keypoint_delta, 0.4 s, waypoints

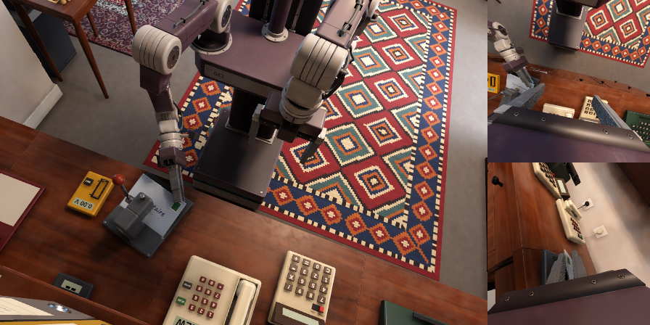R -76 893 312, 21 27 -94, -20 -93 -32, 16. L 154 600 338, 0 100 0, 94 0 -33, 110. Camera 948, 11 89 44, 99 -13 0

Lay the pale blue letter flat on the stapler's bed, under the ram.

R492484487520552534497522499 L500500500
